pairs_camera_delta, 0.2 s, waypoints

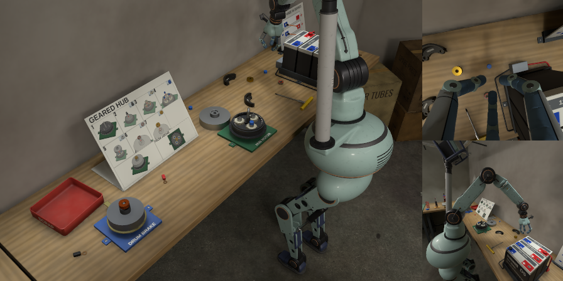R 291 -469 2098, -6 58 81, 99 -7 12, 28, tips 0 -22 146, 19 11 147, -19 11 147. Base. Camera 1133, -1 -77 -63

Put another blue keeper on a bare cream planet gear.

position x=-9 y=+20 z=+24 rotation rx=-8.0 ry=+0.9 rz=-2.5 grip=+1 thumb thumb_x=+0 thumb_y=+0 thumb_z=+0 index index_x=+0 index_y=+0 index_z=+0 middle middle_x=+0 middle_y=+0 middle_z=+0 | base forward=+1 left=+0 turn_left=+0.0
